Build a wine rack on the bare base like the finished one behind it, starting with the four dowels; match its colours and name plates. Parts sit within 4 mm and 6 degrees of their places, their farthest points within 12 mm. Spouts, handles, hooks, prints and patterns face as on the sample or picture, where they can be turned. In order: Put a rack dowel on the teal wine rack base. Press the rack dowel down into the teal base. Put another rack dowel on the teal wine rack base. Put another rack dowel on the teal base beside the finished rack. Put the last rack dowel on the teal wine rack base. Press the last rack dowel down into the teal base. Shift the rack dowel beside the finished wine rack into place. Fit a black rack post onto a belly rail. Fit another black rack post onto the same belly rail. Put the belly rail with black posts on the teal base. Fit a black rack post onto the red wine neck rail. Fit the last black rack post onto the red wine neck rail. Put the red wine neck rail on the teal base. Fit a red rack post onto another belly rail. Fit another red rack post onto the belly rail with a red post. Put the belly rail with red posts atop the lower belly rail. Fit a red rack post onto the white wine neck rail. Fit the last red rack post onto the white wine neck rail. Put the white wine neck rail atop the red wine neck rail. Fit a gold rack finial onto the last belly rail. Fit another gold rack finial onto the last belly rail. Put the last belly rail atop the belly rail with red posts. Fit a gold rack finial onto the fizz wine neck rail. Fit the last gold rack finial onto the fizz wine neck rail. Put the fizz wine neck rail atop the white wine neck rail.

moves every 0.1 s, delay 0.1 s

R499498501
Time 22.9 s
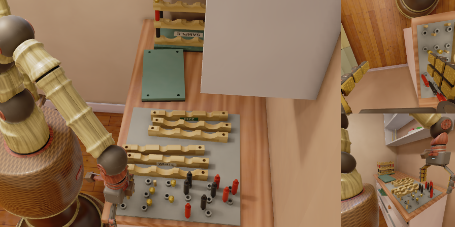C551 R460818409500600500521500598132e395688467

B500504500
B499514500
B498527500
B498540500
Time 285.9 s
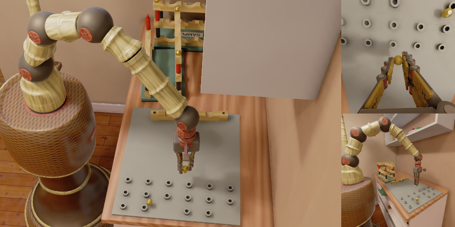C551 R514851476500600500400500499020e441712509

R525496548
R525497548
R525496547
R525497547
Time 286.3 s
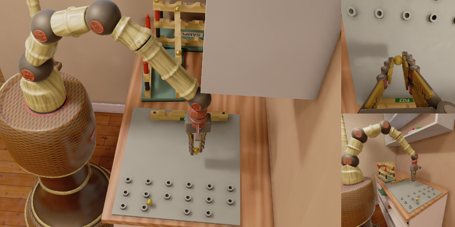C551 R525850496499600499400499500020e446713519

R525497547
R525497547
R525497547
R525497547
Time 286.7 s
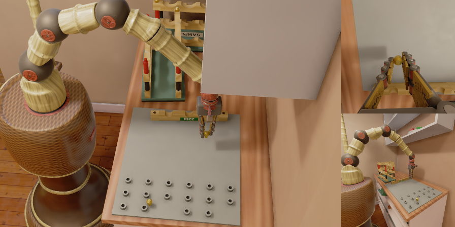C551 R536849516499600499400499499020e452716529

R525497547
R525497547
R524498546
R523501544
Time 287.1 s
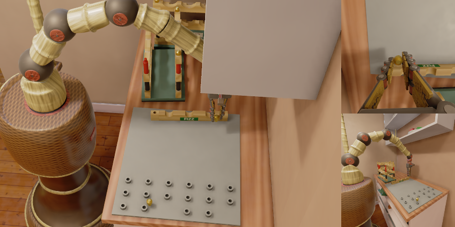C551 R547849537499600499400499499020e458720539

R521502539
R515504529
R509504517
R502503507
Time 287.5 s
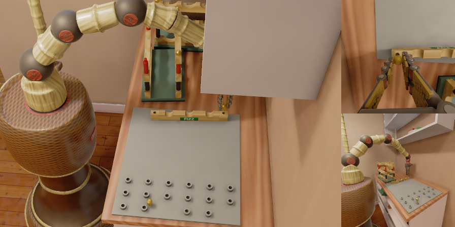C551 R556851552499600499400499499020e464727547

hold
hold
R499497499
hold
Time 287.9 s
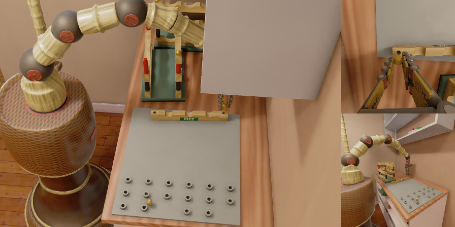C551 R556852553500600500400500499020e465728548

hold
R498498498
hold
hold
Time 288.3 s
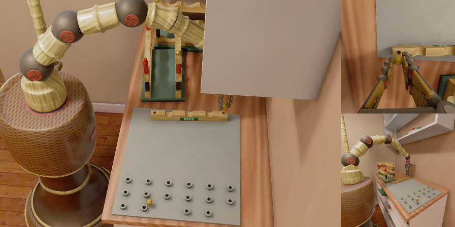C551 R556852553500600500400500499020e465728548

hold
R498503496500500499500
R497507493
R497507494
R499503497
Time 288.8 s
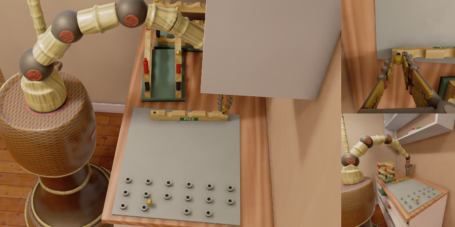C551 R556854551500600500400500499020e465729547

R499501499
R499502500
R497504500
R496506499
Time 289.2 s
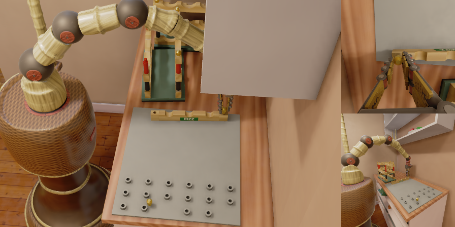C551 R556856551501600500400501499020e465730547

R496509499
R497512499500500501500
R497514499
R496515499
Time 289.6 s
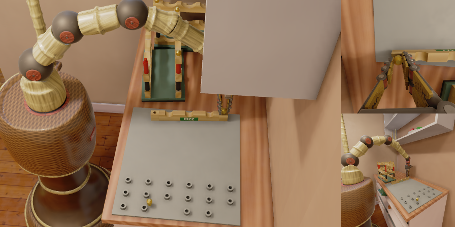C551 R556857551501600500400501499020e466731547

R495517499
R494516499500500502500
R493514499
hold
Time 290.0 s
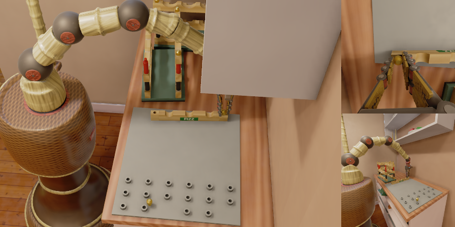C551 R556860551501600500400501500020e467733547

hold
R496506499500500501500
R498500499500500500511
R499498499
hold
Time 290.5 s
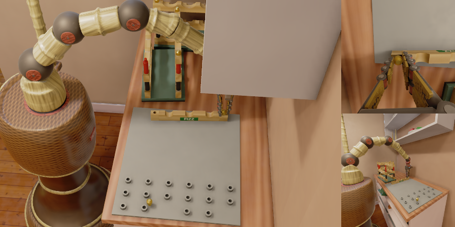C551 R556860551501600500400501500020e467732547

hold
hold
hold
R498497500
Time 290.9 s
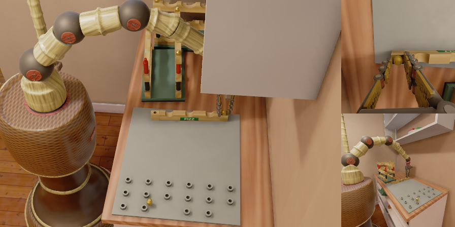C551 R556860551501600500400501500031e467732547

hold
R499497500500500500507
R499491499
R498484497
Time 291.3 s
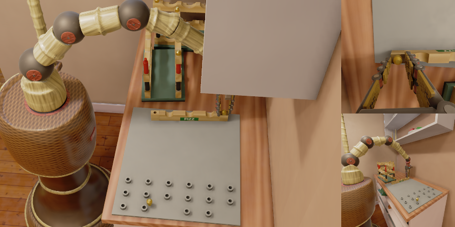C551 R556859551500600499400500500037e467732547

R492478490
R484478480
R475481468
R469487458
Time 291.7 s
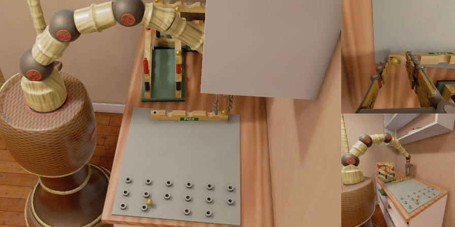C551 R552851545501600500400501500038e463726545

R465494454
R465497454
R465499455
R465499454
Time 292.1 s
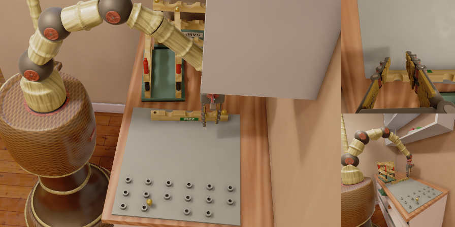C551 R538849526501600500400501500038e454716536

R465500454
R465501454
R465501454
R465501454
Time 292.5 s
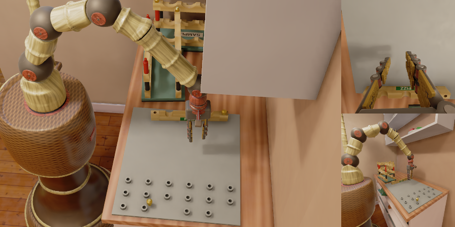C551 R523850507501600500400501500038e446711527

R465501454
R465501454
R466501454
R465502454
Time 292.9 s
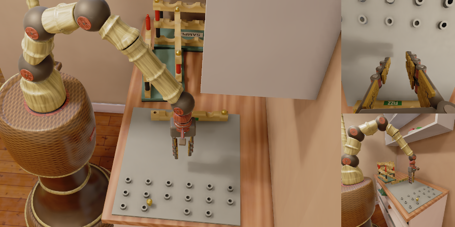C551 R508851487501600500400501500038e439708517

R466501454
R465502454
R465502455499500501500
R466503456
